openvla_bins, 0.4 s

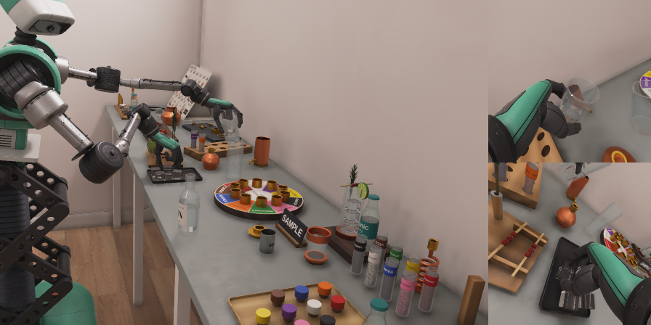R -276 13 1662, -7 95 30, 98 1 21, 27, tips 15 25 125, 23 68 125, 7 67 126, -10 40 66, -21 39 59. L -53 -139 1795, 31 95 4, -94 31 -16, 53, tips 15 -13 124, 23 -81 125, 6 -81 126, -10 -43 56, -22 -42 51. Base. Camera 568, 7 -95 -30

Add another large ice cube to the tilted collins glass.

128 127 128 128 128 128 28 129 138 124 127 125 127 127 125 126 128 128 126 128 128 126 128 128 128 128 128 128 102 128 128 128 128 128 128 128 128 128 128 128 128 128 128 128 128 128 128
